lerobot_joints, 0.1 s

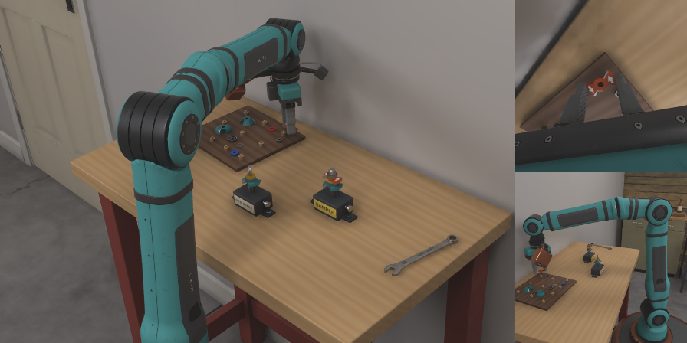R joints -30 3 99 0 78 -124, 597 316 41, 0 0 -100, -43 -90 0, 39. Camera -361 -1001 957, 46 71 -54, 81 -59 -8
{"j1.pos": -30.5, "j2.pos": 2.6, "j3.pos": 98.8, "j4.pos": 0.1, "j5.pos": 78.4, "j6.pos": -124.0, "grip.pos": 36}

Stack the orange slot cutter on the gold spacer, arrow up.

{"j1.pos": -30.1, "j2.pos": -1.7, "j3.pos": 99.2, "j4.pos": 0.0, "j5.pos": 82.5, "j6.pos": -125.9, "grip.pos": 27}
